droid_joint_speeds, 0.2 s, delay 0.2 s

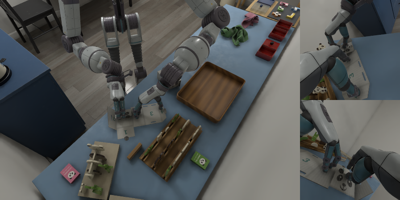R joints 12 18 -28 115 -36 -47 52, 641 -104 849, 59 -4 -80, 80 -4 60, 13, tips 22 42 153, 30 74 155, 6 75 155. L joints 59 40 -67 100 68 -48 -42, 639 43 820, 24 0 -97, -8 100 -2, 113, tips 24 8 152, 30 -120 156, 6 -130 154. Torso joints 534. Base. Camera 1099 -62 1631, -54 13 -83, 23 97 0

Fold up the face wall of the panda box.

[0.00, -0.01, 0.01, -0.04, -0.02, 0.04, 0.02, 0.89, 0.000, 0.000, 0.000, 0.000, 0.000, 0.000, 0.000, 0.000, 0.000, 0.00, 0.00, 0.00, -0.01, 0.01, 0.00, -0.01, 0.01, 0.000, 0.000, 0.000, 0.000, -0.011, -0.002, 0.000, 0.000, 0.000, 0.000, 0.000, 0.000, 0.00]
